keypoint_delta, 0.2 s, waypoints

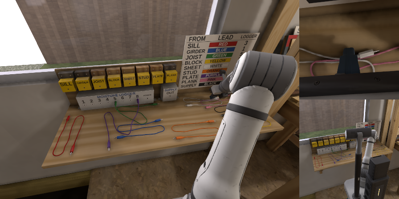R 389 493 662, -9 86 50, 99 0 17, 0. Base. Head -9 38. Camera 514, 0 61 79, 100 0 0

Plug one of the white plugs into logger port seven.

R501480491498500498498500498 B500500500 E495501
